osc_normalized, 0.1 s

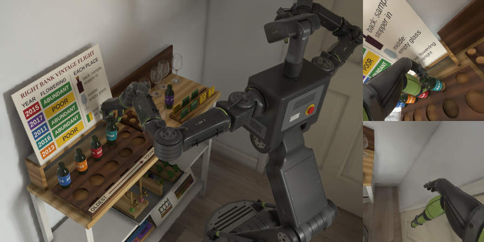R 365 -330 331, 0 0 -100, 96 -27 0, 96, tips 15 -12 123, 21 106 124, 4 106 125, -13 107 122, -28 104 102. L 427 538 163, 3 15 -99, -89 -44 -10, 15, tips 15 -31 124, 24 -60 125, 6 -62 126, -10 -43 56, -22 -42 51. Base. Camera -748 1101 1256, 60 -47 -65, -59 -81 4

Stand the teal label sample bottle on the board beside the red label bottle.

[0.000, 0.000, 0.000, 0.000, 0.000, 0.000, -1.00, 0.000, 0.000, 0.000, 0.000, 0.000, 0.000, 0.000, 0.000, 0.000, 0.000, 0.000, 0.000, 0.000, 0.000, 0.000, 0.001, 0.000, -0.015, 0.000, 0.000, 0.000, 1.00, 0.000, 0.000, 0.000, 0.000, 0.000, 0.000, 0.000, 0.000, 0.000, 0.000, 0.000, 0.000, 0.000, 0.000, 0.000, 0.000, 0.000, 0.000]
